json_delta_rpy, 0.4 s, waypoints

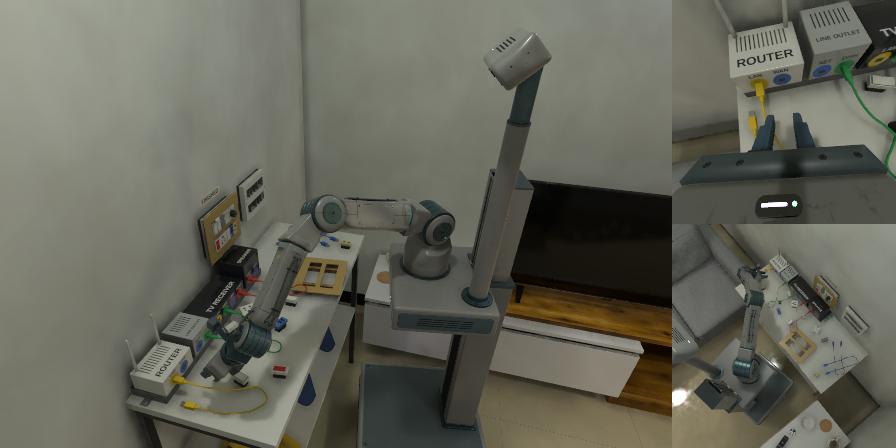R 648 409 84, 64 -19 -75, -30 -95 -1, 26. Camera 262 1116 961, 7 -86 -51, -100 -9 1

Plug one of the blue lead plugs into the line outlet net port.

{"arm": {"position": {"x": -31.0, "y": -109.4, "z": -2.0}, "rotation": {"roll": 0.6, "pitch": 3.1, "yaw": -25.8}}}
